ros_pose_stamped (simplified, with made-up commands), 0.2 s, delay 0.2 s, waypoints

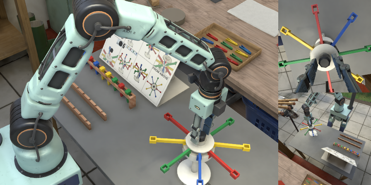R 472 -192 223, -1 1 -100, 99 14 -1, 44. Base. Camera -121 -688 1152, 41 57 -71, 82 -58 0
pose: {position: {x: 0.4721, y: -0.1923, z: 0.2232}, orientation: {x: -0.654, y: -0.756, z: 0.000, w: 0.005}}
gripper: {position: 0.0442}
base: {forward: 0.0000, left: 0.0000, turn_left: 0.000}

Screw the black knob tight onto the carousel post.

pose: {position: {x: 0.4718, y: -0.1911, z: 0.2228}, orientation: {x: -0.506, y: -0.863, z: 0.001, w: 0.004}}
gripper: {position: 0.0433}
base: {forward: 0.0000, left: 0.0002, turn_left: 0.000}
